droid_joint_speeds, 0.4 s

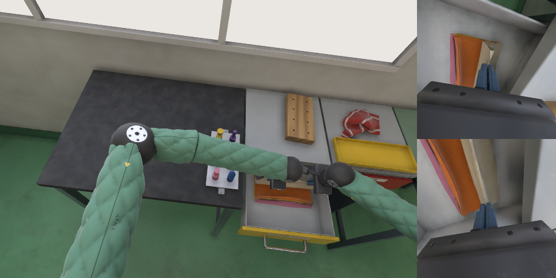R joints 70 66 -87 113 -115 70 -39, 718 -389 812, 23 0 -97, 97 0 23, 2. L joints 87 6 -107 93 71 -73 2, 718 -219 811, 23 0 -97, 97 0 23, 2. Torso joints 660. Base. Camera 338 76 1709, 51 -2 -86, 8 -99 7

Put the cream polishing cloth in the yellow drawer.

[-0.11, 0.11, -0.04, 0.17, -0.31, -0.19, 0.19, 1.00, 0.00, -0.01, -0.11, 0.17, -0.27, 0.03, 0.28, 1.00, -0.004, 0.000, 0.000, 0.000]
